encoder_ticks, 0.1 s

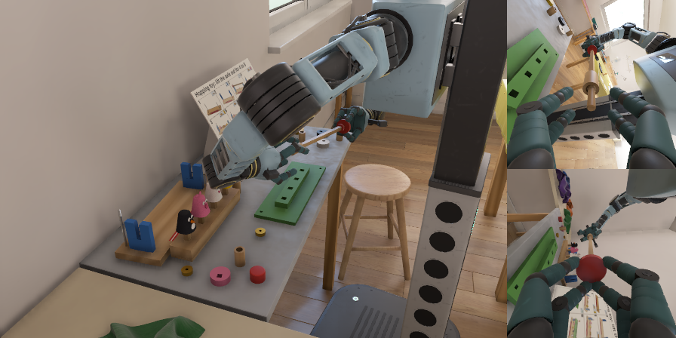R joints 50 72 -122 111 22 60 7, 233 -114 147, 12 98 13, 0 -14 99, 28, tips 19 -22 130, 19 22 130, -19 5 130, -19 -3 131. L joints 73 85 -119 113 -20 68 -151, 243 191 175, -29 -93 -21, -41 -7 91, 49, tips 19 32 131, 19 -33 131, -19 -32 131, -19 33 131. Torso joints 726. Base. Camera -159 1012 631, 47 -75 -47, -85 -52 -3
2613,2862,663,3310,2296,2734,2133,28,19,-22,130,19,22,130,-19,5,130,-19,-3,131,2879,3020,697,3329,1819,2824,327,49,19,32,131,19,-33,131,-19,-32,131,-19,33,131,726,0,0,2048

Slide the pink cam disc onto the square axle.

2612,2861,663,3309,2296,2736,2132,13,18,10,114,22,-27,90,-19,-37,86,-19,41,84,2895,3080,723,3287,1760,2892,417,49,19,32,131,19,-33,131,-19,-33,131,-19,33,131,726,0,0,2048
